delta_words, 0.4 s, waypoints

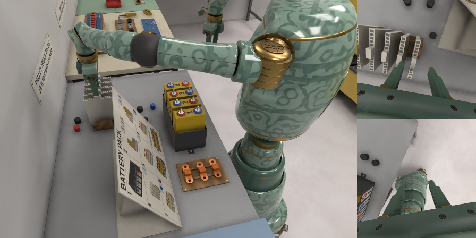R 163 558 1125, -1 100 0, 59 0 80, 51. L -311 567 787, -1 100 0, 24 0 -97, 51. Base. Camera 772, 1 68 74, 100 -1 0

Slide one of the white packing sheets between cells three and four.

R right 0 L away 1 tipaway 0 close 28 B500500500
